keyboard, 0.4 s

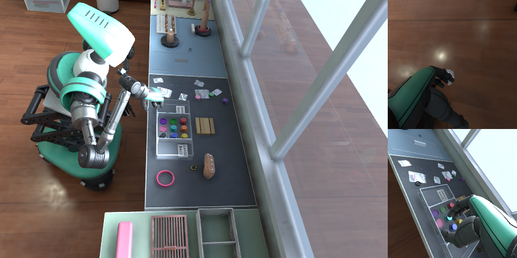R -59 896 813, 0 100 0, 79 0 61, 30, tips 16 24 124, 23 69 125, 6 70 125, -10 40 66, -21 39 60. L -261 1671 1416, 45 85 -27, 60 -52 -61, 92, tips 15 12 123, 22 -91 126, 4 -99 126, -13 -91 122, -31 -95 107. Base. Camera 1827, 11 78 62, 99 -14 0

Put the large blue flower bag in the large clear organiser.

L> a3 r5 w5 x1
